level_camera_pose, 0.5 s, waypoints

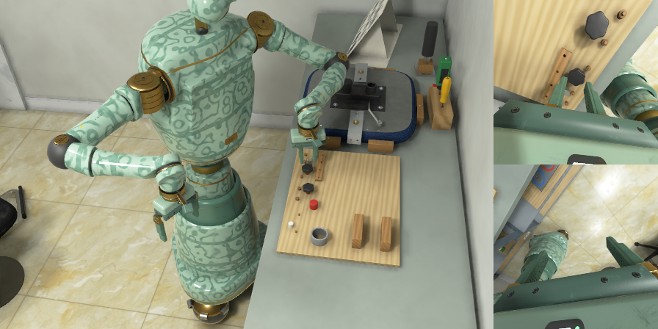R -260 1164 1084, 0 100 1, -69 0 -72, 110. L 134 1289 1481, 1 100 -1, -100 1 -5, 34. Base. Camera 1367, -4 66 75, 100 6 0
R435791521500600501431500428110 L533822620501600499400501495034 B500500500

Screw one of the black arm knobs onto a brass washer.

L533825620501600499400501495051
